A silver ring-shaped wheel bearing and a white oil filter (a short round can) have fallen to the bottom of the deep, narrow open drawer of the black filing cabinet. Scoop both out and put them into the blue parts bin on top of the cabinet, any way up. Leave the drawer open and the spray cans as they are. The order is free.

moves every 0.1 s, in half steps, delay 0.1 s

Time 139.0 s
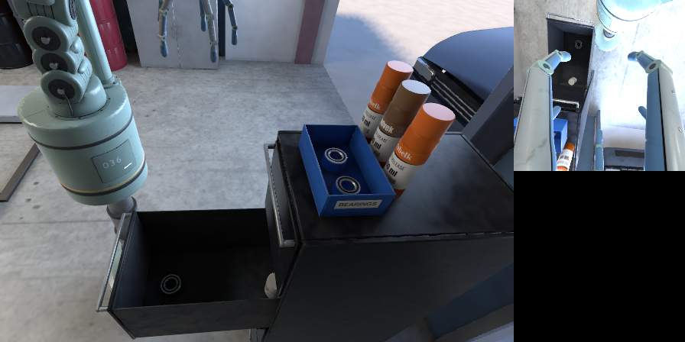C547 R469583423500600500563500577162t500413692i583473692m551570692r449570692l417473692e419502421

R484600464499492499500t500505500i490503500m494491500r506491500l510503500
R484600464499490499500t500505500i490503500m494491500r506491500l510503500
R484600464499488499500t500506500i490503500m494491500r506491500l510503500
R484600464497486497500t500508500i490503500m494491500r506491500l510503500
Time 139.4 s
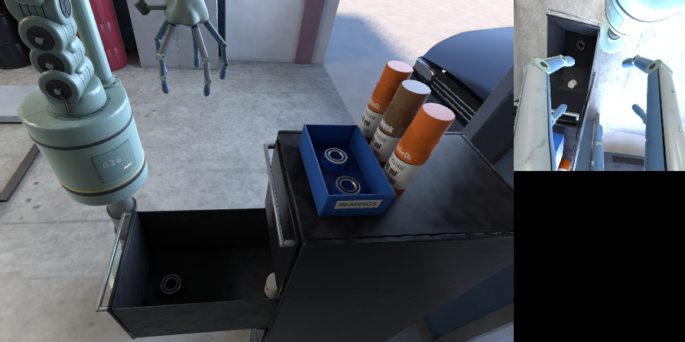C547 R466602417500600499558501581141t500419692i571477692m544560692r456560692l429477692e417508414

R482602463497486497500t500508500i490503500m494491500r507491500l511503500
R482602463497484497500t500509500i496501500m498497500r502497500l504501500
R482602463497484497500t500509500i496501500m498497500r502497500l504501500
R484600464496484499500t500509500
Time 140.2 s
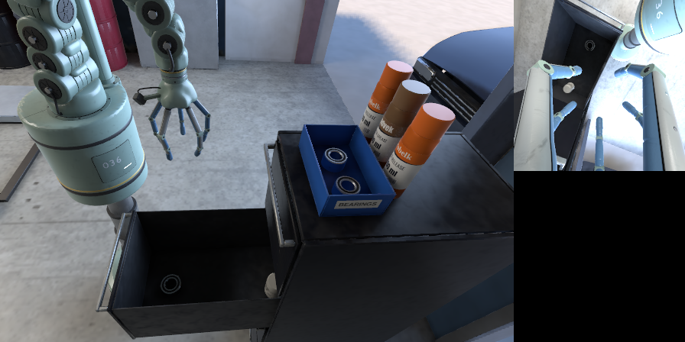C547 R459646401502600494537505593109t500436692i556482692m535548692r465548692l444482692e425526404

R485600463494482498500
R482602463497482497500
R483602461497482497500
R483602461496484496500
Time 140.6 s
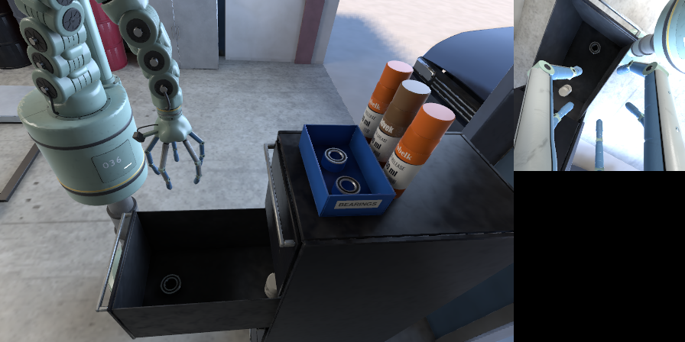C547 R456668394503600492525507597113t500437692i560480691m537551691r463551691l440481691e437539400

R483602461494484498500
R481602462494486498500
R482602460496486496500
R483602461496488496500
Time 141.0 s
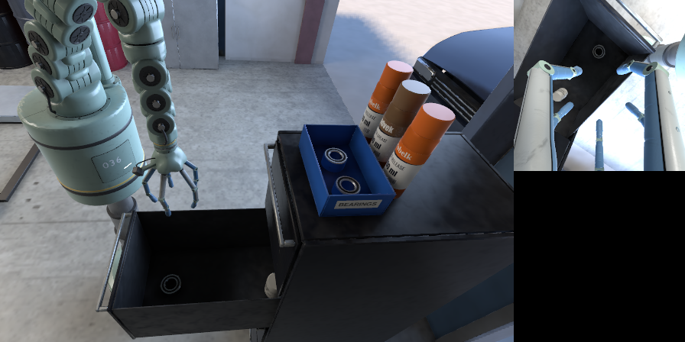C547 R451692385504599491513509599113t500437692i560480691m537551691r463551691l440481691e450559400

R486602461496490496500
R486602461497492497500
R485602463497494497500
R484604464
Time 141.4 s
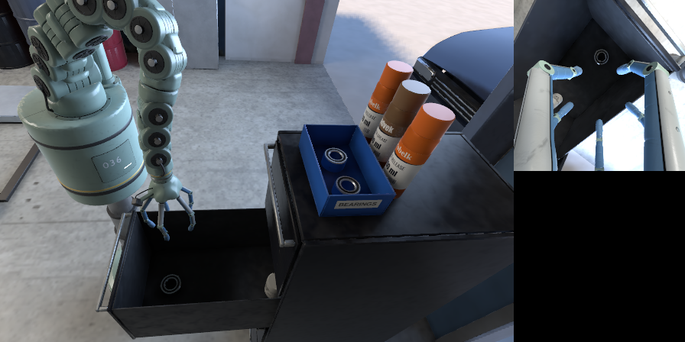C547 R448711378505599491509509599113t500437692i560480691m537551691r463551691l440481691e458583398

R485602463
R486602464
R487598467e468592464
R488588474e460578454
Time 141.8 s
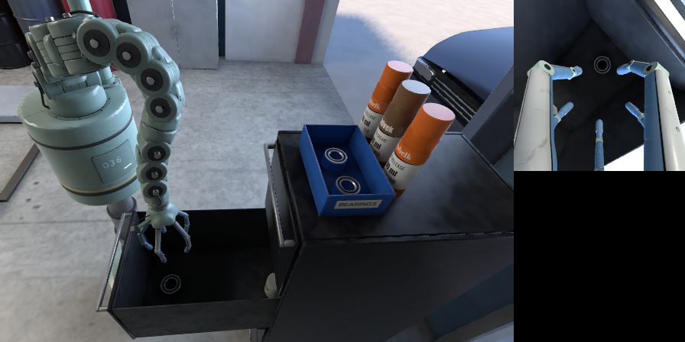C547 R444732370505599490508509599113t500437692i560480691m537551691r463551691l440481691e454605389

R493578475e450564451
R493562481e445550457
R495548488e454540462
R501538490e473534461
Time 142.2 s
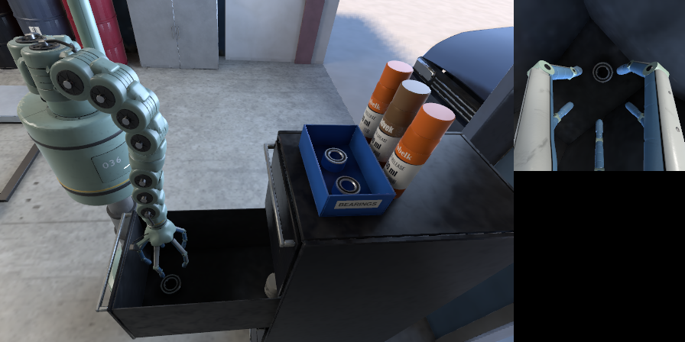C547 R443746366505599489508510599113t500437692i560480691m537551691r463551691l440481691e444616379

R495536490
R495522490
hold
hold
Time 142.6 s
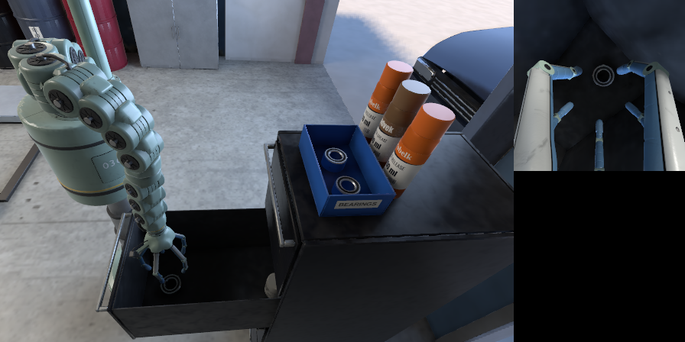C547 R442751364506599489508510599113t500437692i560480691m537551691r463551691l440481691e443620372

hold
hold
hold
R500502500
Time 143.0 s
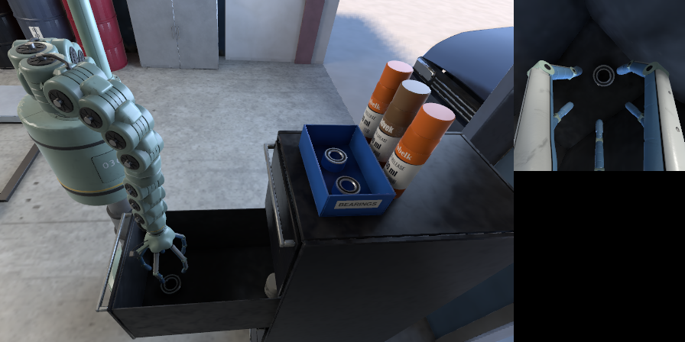C547 R442750364506599489508510599113t500437692i560480691m537551691r463551691l440481691e443620373

R500512500e497512500
R500528500e499528501
R500544500e500544497
R501554501e502554491
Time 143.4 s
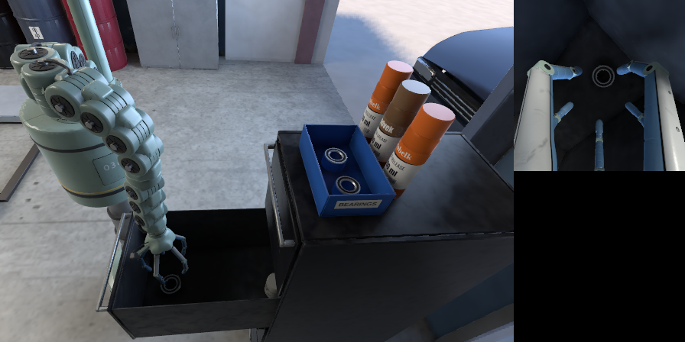C547 R442756364506599489508510599113t500437692i560480691m537551691r463551691l440481691e443626372

R500550500e501550493
R500542500e501542499
R501536499e501536501
R501530499e499530507
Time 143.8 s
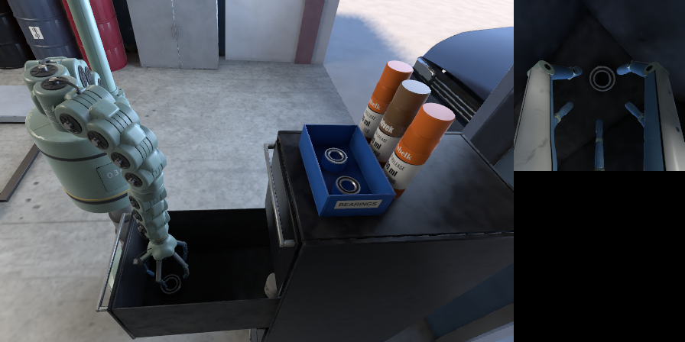C547 R442766364506599489508510599113t500437692i560480691m537551691r463551691l440481691e443635371

R500518500e497516513
Re499506510
R500500500
hold
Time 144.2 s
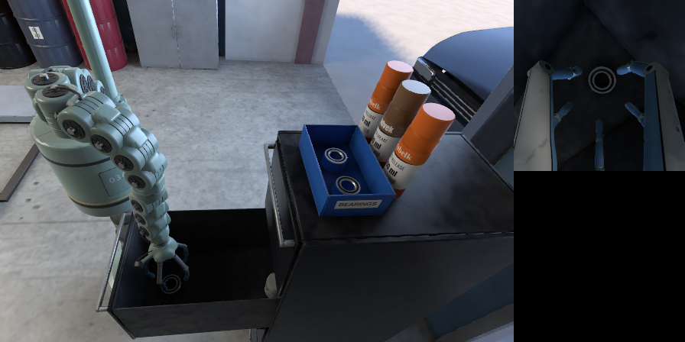C547 R442768364506599489508511599113t500437692i560480691m537551691r463551691l440481691e443637373

hold
hold
R500524497500492500500t500501500i499500500m499499500r501499500l501500500
R497550492500482500500t500508500i490503500m494492500r506492500l510503500
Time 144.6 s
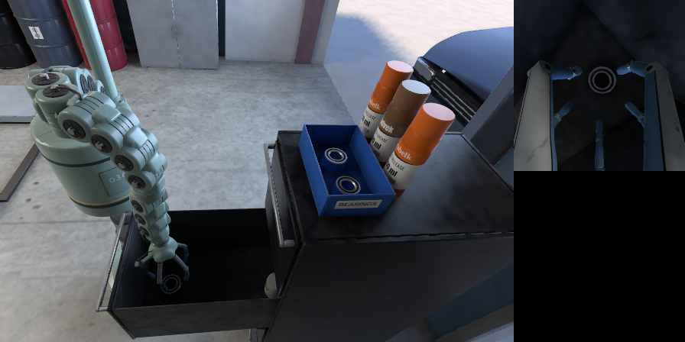C547 R442769364507599489506510599113t500437692i560480691m537551691r463551691l440481691e443639371

R489566488500476500500t500502500i498501500m499498500r501498500l502501500
R488566487497474500500t500506500i492503500m495493500r505493500l508503500
R491562492497480500500t500497500i503499500m502503500r498503500l496499500
R496556496
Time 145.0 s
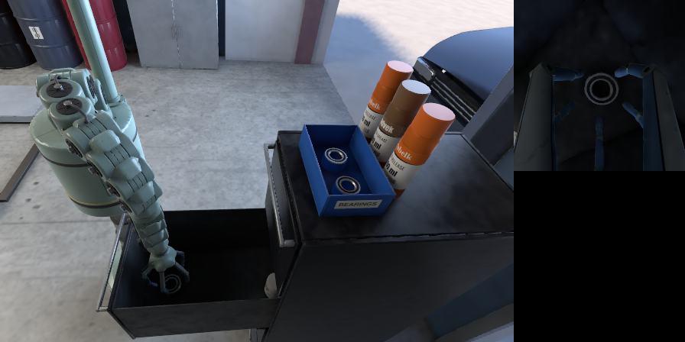C547 R440785362508599490489510599103t500441692i555482691m534546692r466546692l445482692e438653362

R498544496
R499530499499498499500
R499516501
hold
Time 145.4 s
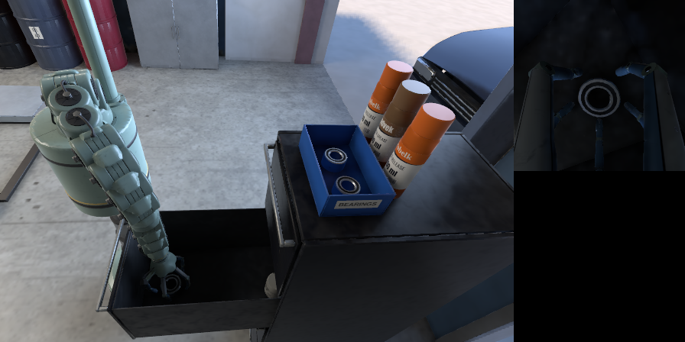C547 R440790362508599490488511599108t500440692i557481691m535549691r465549691l443481691e436660362

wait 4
R501500499
hold
hold
hold
Rt500505500i495502500m497495500r503495500l505502500
Rt500511500i489503500m493491500r507491500l511503500
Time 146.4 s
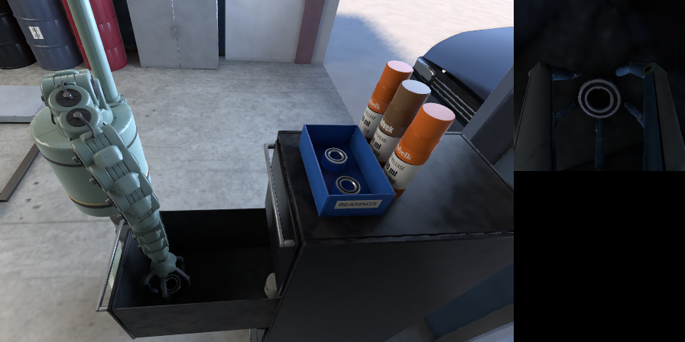C547 R440790361508599490489511599108t500440692i557481691m535549691r465548691l443481691e436660362

Rt500511500i489504500m493490500r507490500l511504500
Rt500512500i489504500m493490500r507490500l511504500
Rt500512500i489504500m493490500r507490500l511504500
Rt500512499i489504500m497495500r507490500l511504500
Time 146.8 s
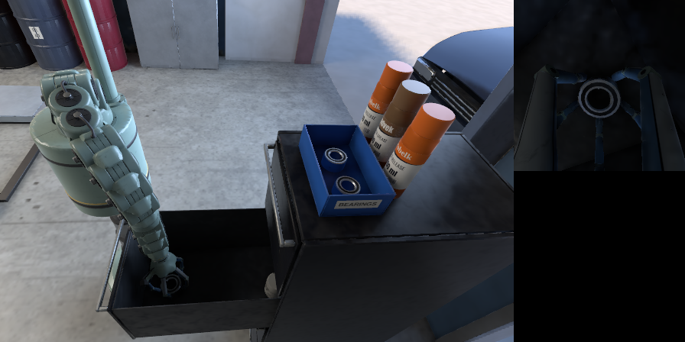C547 R440790361508599490489511599078t500455692i543486692m527537692r474536691l457486691e436660362

Rt500500499i501500500m500501500r500500499l506502500
Rt500515496i481506495m487483495r512484495l518506495
Rt500530491i461513487m475466487r524468487l536512487
Rt500541486i447517479m467454479r532457479l550516479
hold
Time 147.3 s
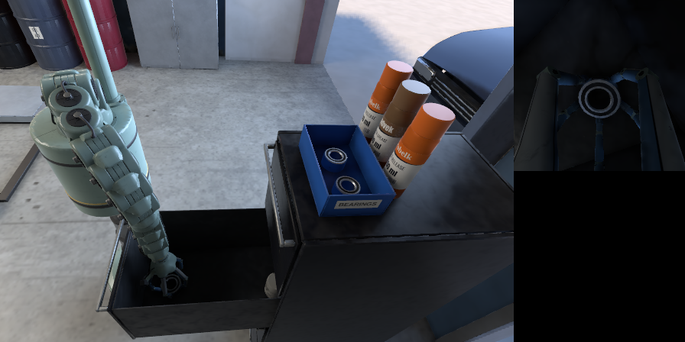C547 R440790361508599490489511599073t500457691i541487691m526535691r476533691l461487691e436660362

Rt500540487
Rm468456480r531458480
Rr531458480
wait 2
R500490500e506490502
R500474500e506476502
R501458499e504458501
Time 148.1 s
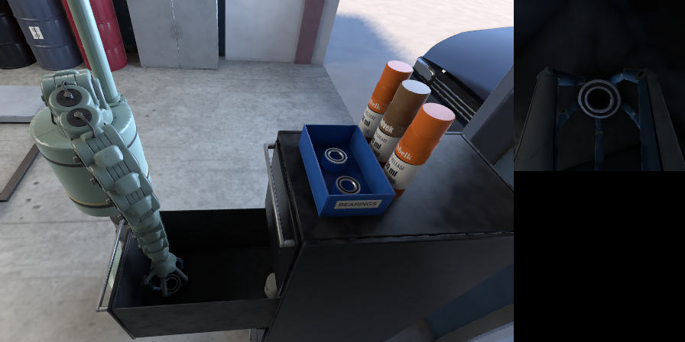C547 R440789361508599490489511599073t500457691i541487691m526536691r476533691l461487691e437658362

R500442500e504442501
R499440501e504440501
R499446501e503446500
R497458503e500458500
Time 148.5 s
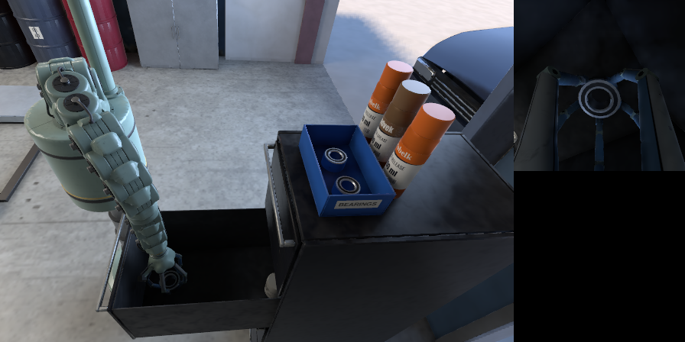C547 R440778361509599489488512599073t500457691i541487691m526536691r476533691l461487691e437647362

R499462501e500462500
R499462501e500462500
R500466500e499466501
R500478500e499478501
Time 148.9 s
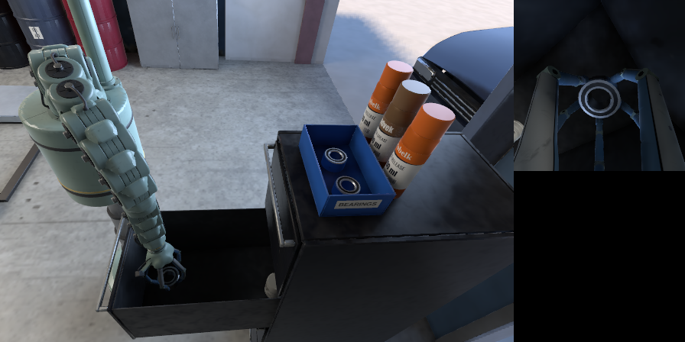C547 R440770361508599489489511599073t500457691i541487691m526536691r476533691l461487691e437640362

Ri449517479r532458479e499494501
R500494500i449517479r532458479
Ri449517479m469455480r532459480
Ri449518479m469455480r532459480
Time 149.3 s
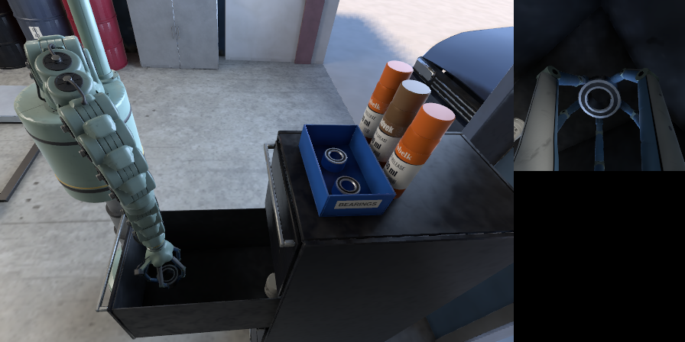C547 R440769361508599490488511599073t500457691i541487691m526536691r476533691l461487691e437639362

Ri449518479m469455480r532459480
R501490499i449518479m469455479r532459479
R506466500i449518479m469455479r532459479
R514440499i449518479m469455480r532459480
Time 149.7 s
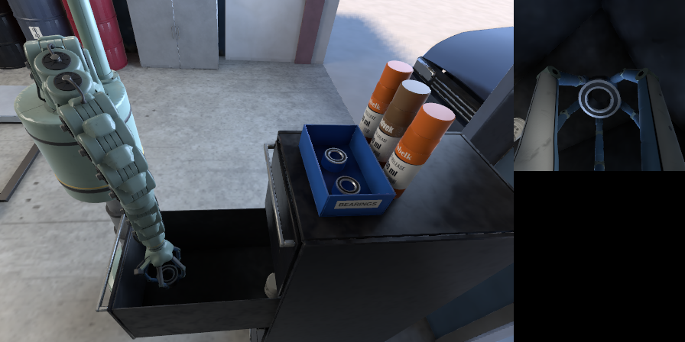C547 R441766361509599489489512599073t500457691i541487691m526536691r476533691l461487691e438636362

R526416501i449518479m469455480r532459480
R540402500i449518479m469455480r532459480
R544396502i449518479m469455479r532459479e554398532
R544396499i449518479m469455479r532459479
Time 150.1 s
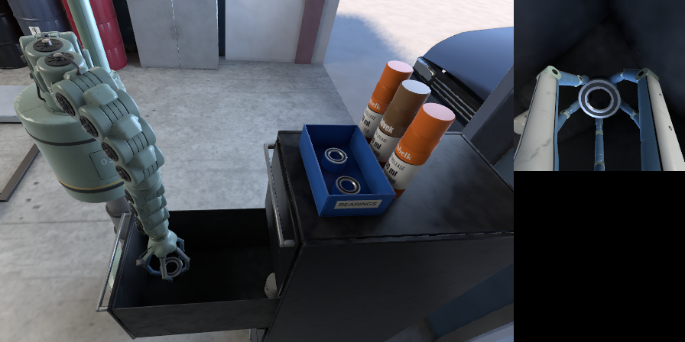C547 R447747361509599489488512599073t500457691i541487691m526536691r476533691l462487691e447617367

R545396497i449518479m469455480r532459480
R544396499i449518479m469455480r532459480
R550396501i449518479m469455480r532459480
R551398502i449518479m469455480r533459480
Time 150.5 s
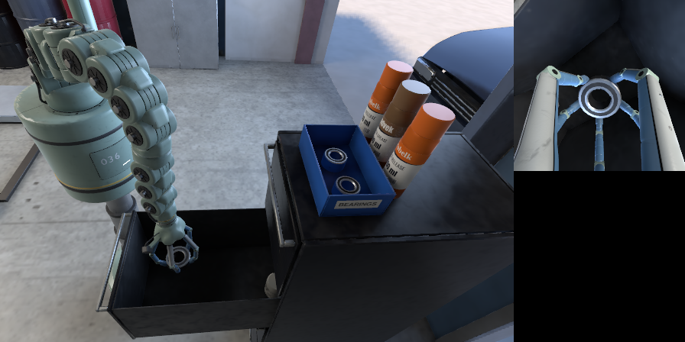C547 R458723361509599489489512599073t500457691i541487691m526535691r476533691l461487691e454595372

R548398503499500499500i449518479m469455480r533459480
R547396501496498496500t500539488i449518479m469455480r533459480
R547396501494498495500i449518479m470455480r533459480
R550398501493498493500i449518479m470455480r533459480
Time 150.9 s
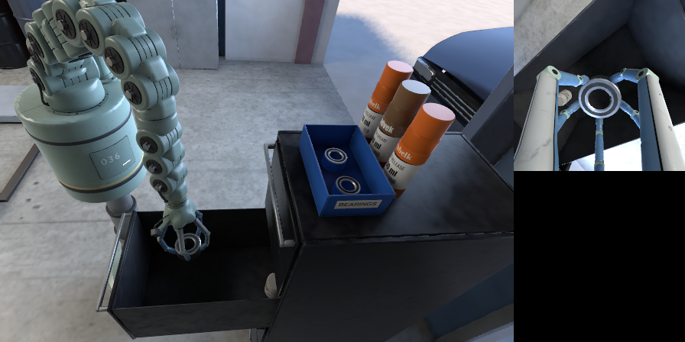C547 R467704361511598486488515598072t500457691i541487691m526535691r476533691l462487691e455575378

R550398501493496493500i449518479m470455480r533459480
R547398501490496494500i449518479m470455480r533459480
R547398501488496492500i449518479m470455480r533459480
R546400503488496492500i449518479m470455480r533459480l550516479
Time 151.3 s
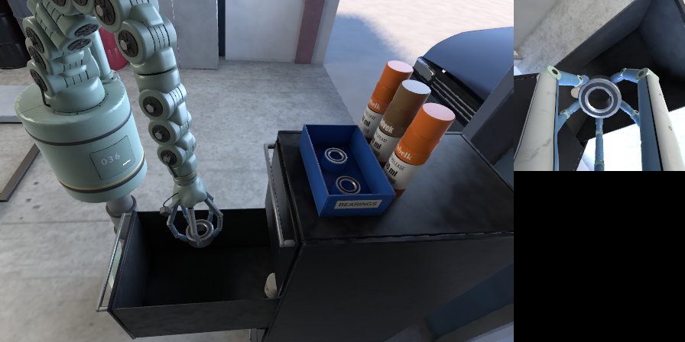C547 R477684361517596479487523596072t500457691i541487691m526535691r476533691l462488691e454557389

R550398501490496491500i449518479m470455480r533460480
R552396501488496489500i449518479m470454480r533460480
R548398503488496489500i449518479m470454480r533460480
R548398503488496489500i449518479m470454480r533460480
